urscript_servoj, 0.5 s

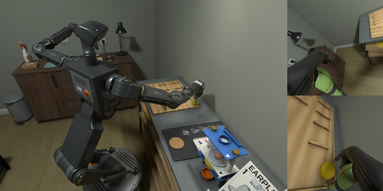R joints 59 34 -48 45 69 -52 -35, 669 -355 45, 7 -13 -99, 87 49 0, 39, tips 15 9 125, 15 84 126, 6 43 75, -10 40 67, -22 39 60. L joints 62 115 -35 112 109 -75 7, 314 484 384, 0 0 -100, -100 0 0, 96, tips 15 12 123, 21 -106 124, 4 -106 125, -13 -107 122, -28 -104 102. Torso joints 395. Base. Camera -415 -793 815, 61 57 -55, 67 -74 -3
servoj([1.0324, 0.5999, -0.8334, 0.7775, 1.2082, -0.9015, -0.6135]) # right
rq_move(150) # right
set_thumb([0.015, 0.009, 0.125]) # right
set_index([0.015, 0.084, 0.126]) # right
set_middle([0.006, 0.043, 0.075]) # right
set_ring([-0.010, 0.040, 0.067]) # right
set_little([-0.022, 0.039, 0.060]) # right
servoj([1.0818, 2.0066, -0.6153, 1.9516, 1.8948, -1.3053, 0.1154]) # left
rq_move(0) # left
set_thumb([0.015, 0.012, 0.123]) # left
set_index([0.021, -0.106, 0.124]) # left
set_middle([0.004, -0.106, 0.125]) # left
set_ring([-0.013, -0.107, 0.122]) # left
set_little([-0.028, -0.104, 0.102]) # left
set_torso([0.395])
set_base([0.000, 0.000, 0.0000])

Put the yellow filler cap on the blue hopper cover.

servoj([1.0119, 0.5654, -0.8219, 0.7077, 1.2218, -0.8583, -0.6737]) # right
set_index([0.015, 0.084, 0.125]) # right
set_ring([-0.010, 0.040, 0.066]) # right
set_little([-0.021, 0.039, 0.060]) # right
